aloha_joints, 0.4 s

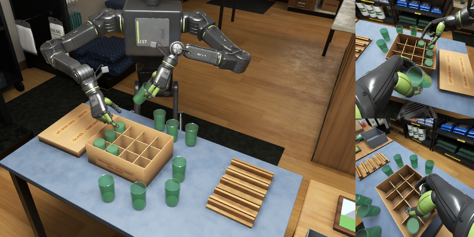R joints 70 48 -72 94 -99 53 -122, 561 -133 202, -18 61 -77, 98 1 -22, 43, tips 15 7 124, 15 87 125, 6 44 74, -10 41 65, -22 40 57. L joints 70 38 -73 130 55 -73 106, 388 -20 233, -21 -58 -79, -97 1 25, 48, tips 14 -15 124, 25 -79 126, 6 -78 125, -10 -43 56, -22 -42 51. Torso joints 465. Base. Camera 1606 72 981, -80 3 -60, 2 100 3
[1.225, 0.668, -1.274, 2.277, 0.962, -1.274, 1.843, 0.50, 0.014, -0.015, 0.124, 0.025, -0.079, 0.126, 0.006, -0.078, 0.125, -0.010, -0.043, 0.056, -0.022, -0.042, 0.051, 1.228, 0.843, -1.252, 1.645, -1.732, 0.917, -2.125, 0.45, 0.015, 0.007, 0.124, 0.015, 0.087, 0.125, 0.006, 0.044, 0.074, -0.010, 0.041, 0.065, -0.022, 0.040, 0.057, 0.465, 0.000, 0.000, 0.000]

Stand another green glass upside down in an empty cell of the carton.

[0.996, 0.945, -1.084, 2.158, 1.232, -0.816, 1.831, 0.34, 0.018, -0.041, 0.118, 0.023, -0.064, 0.123, 0.006, -0.065, 0.122, -0.010, -0.043, 0.056, -0.021, -0.042, 0.051, 1.091, 1.033, -1.173, 1.885, -1.523, 0.701, -1.756, 0.46, 0.016, 0.007, 0.124, 0.016, 0.087, 0.125, 0.006, 0.044, 0.073, -0.010, 0.041, 0.066, -0.021, 0.040, 0.059, 0.464, 0.000, 0.000, 0.000]
